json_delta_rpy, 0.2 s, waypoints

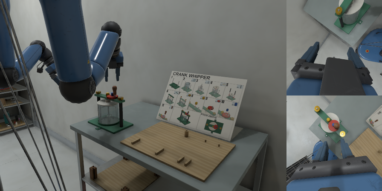R 430 8 278, 26 34 -90, 80 -60 1, 40. L 393 328 226, 50 -30 -81, -83 -44 -35, 94. Base. Camera -196 -710 453, 74 62 -27, 65 -76 0

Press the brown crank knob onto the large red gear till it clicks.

{"right": {"position": {"x": -19.3, "y": -13.3, "z": 6.4}, "rotation": {"roll": -0.1, "pitch": 0.2, "yaw": 0.1}}, "base": {"forward": -0.1, "left": 0.2, "turn_left": 0.0}}
